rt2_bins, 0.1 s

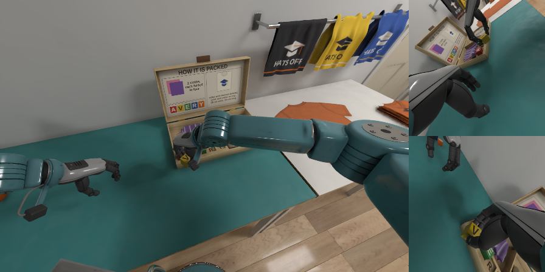R 456 126 885, 0 0 -100, 50 87 0, 27, tips 15 27 124, 22 68 125, 4 69 125. L 324 351 877, 0 0 -100, -89 45 0, 47, tips 15 -16 124, 22 -78 125, 4 -78 125. Base. Head 10 47. Camera 161 13 1327, 68 12 -73, 17 -99 0

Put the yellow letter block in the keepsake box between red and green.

0 132 128 129 128 128 116 223 128 128 128 128 128 128 128 128 128 128 128 128 128 128 128 130 128 128 128 128 128 128 128 128 128 128 128 128 128 128
